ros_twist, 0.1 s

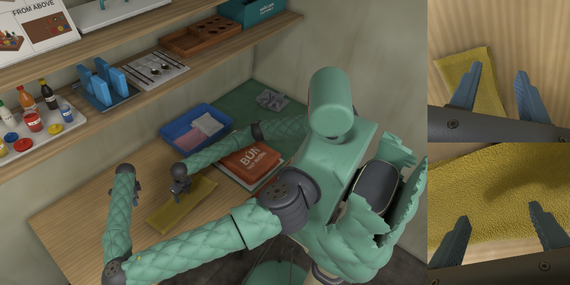R 648 123 59, 0 -1 -100, -9 -100 1, 68. L 760 337 172, 0 -1 -100, 87 -49 0, 39. Base. Camera -70 809 1440, 42 -57 -71, -80 -60 0

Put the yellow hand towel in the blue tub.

right_twist: {linear: {x: 0.005, y: 0.003, z: -0.076}, angular: {x: 0.02, y: -0.02, z: 0.05}}
right_gripper: {position: 0.068}
left_twist: {linear: {x: 0.000, y: 0.000, z: 0.000}, angular: {x: 0.00, y: 0.00, z: 0.00}}
left_gripper: {position: 0.039}
cmd_vel: {linear: {x: 0.000, y: 0.000}, angular: {z: 0.00}}
